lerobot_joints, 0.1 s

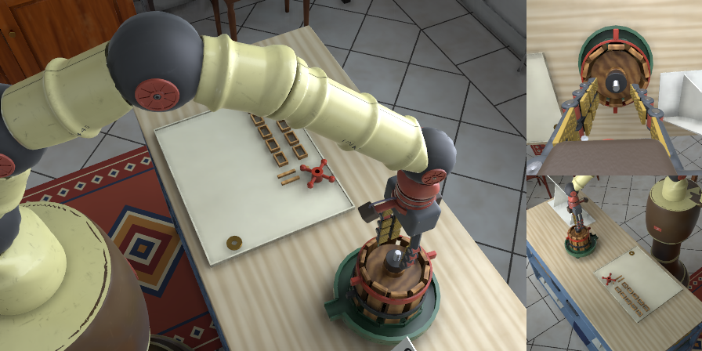R joints 33 32 25 71 0 51 -16, 599 -382 239, 0 1 -100, -30 -95 -1, 52. Torso joints 382. Base. Camera 127 -645 1163, 34 48 -81, 78 -62 -5
{"j1.pos": 33.4, "j2.pos": 32.3, "j3.pos": 25.0, "j4.pos": 71.4, "j5.pos": -0.1, "j6.pos": 51.3, "j7.pos": -15.6, "grip.pos": 40, "t1.pos": 381.5, "forward.pos": 0.0, "left.pos": 0.0, "turn_left.pos": 0.0}

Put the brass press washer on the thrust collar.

{"j1.pos": 32.1, "j2.pos": 27.3, "j3.pos": 26.1, "j4.pos": 75.8, "j5.pos": 0.0, "j6.pos": 50.8, "j7.pos": -8.4, "grip.pos": 37, "t1.pos": 381.6, "forward.pos": 0.2, "left.pos": 0.0, "turn_left.pos": 0.0}
